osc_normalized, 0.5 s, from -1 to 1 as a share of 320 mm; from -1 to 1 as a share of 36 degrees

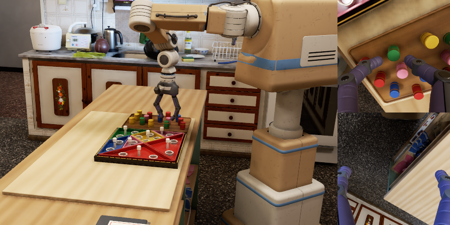R 400 -89 1172, 0 0 -100, 0 100 0, 126, tips 0 -74 146, 0 74 147. L 289 372 907, 0 0 -100, 84 54 0, 32, tips 0 24 146, 0 -25 147. Base. Camera -1087 1093 1430, 84 -45 -31, -46 -89 3

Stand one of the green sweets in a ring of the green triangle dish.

[0.000, 0.000, 0.000, 0.000, 0.000, 0.000, -1.00, 0.000, 0.000, 0.000, 0.000, 0.000, 0.000, 0.001, 0.002, -0.059, 0.010, 0.005, 0.007, 0.77, 0.000, -0.022, 0.000, 0.000, 0.019, 0.000, 0.000, 0.000, 0.000]
